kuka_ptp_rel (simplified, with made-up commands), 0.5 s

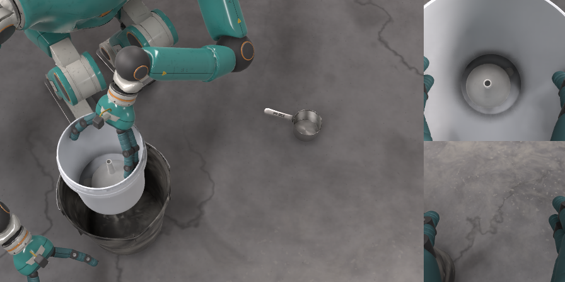R joints 31 39 24 108 53 -53 71, 600 -402 333, 73 21 -64, 28 -96 1, 126, tips 0 -75 146, 12 74 147, -12 74 147. L joints 93 16 -51 119 37 -93 113, 429 -186 465, 19 -57 -80, -95 -32 0, 126, tips 0 77 143, 12 -80 143, -12 -79 143. Torso joints 30. Camera 1061 -366 1829, -34 26 -90, 60 80 1

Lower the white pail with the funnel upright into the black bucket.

L: PTP_REL {A1 -4.43, A2 1.78, A3 -2.49, A4 -0.71, A5 -3.35, A6 4.49, A7 -1.98}
